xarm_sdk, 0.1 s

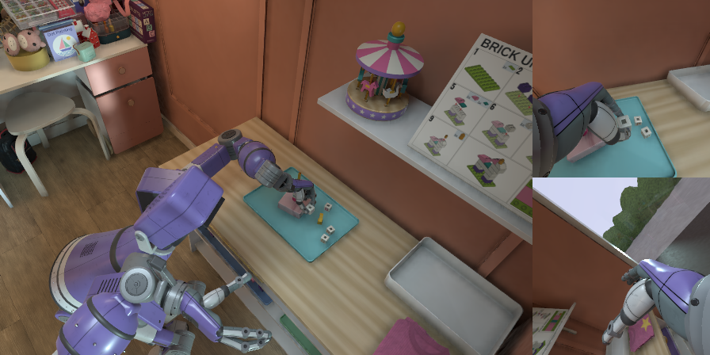R 445 -263 1229, 90 44 -6, 43 -90 -10, 96, tips 15 -12 123, 21 106 124, 4 106 125, -13 107 122. L 576 256 898, 38 -30 -87, -61 -79 0, 9, tips 15 -28 124, 16 -61 125, 6 -44 64, -10 -42 57. Base. Camera 467 -566 1922, -4 68 -74, 99 11 5
right.set_servo_cartesian([444.5, -262.8, 1229.4, -120.0, -83.1, -34.3])
right.set_gripper_position(850)
right.move_thumb(14.9, -12.0, 123.1)
right.move_index(21.1, 105.6, 124.2)
right.move_middle(3.9, 106.3, 125.3)
right.move_ring(-12.6, 106.7, 121.6)
left.set_servo_cartesian([575.9, 255.9, 898.3, 179.7, -29.2, -37.5])
left.set_gripper_position(84)
left.move_thumb(15.2, -28.1, 124.0)
left.move_index(15.6, -61.3, 125.1)
left.move_middle(6.4, -43.8, 64.3)
left.move_ring(-10.0, -41.7, 56.9)
base.move(0.0, 0.0, 0.0)

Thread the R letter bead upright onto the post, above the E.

right.set_servo_cartesian([444.5, -262.8, 1229.4, -120.2, -83.1, -34.0])
left.set_servo_cartesian([563.2, 293.4, 934.6, 179.7, -29.2, -33.2])
left.set_gripper_position(0)
left.move_thumb(17.1, -47.7, 118.0)
left.move_index(18.6, -43.4, 118.6)
left.move_middle(6.3, -43.8, 63.6)
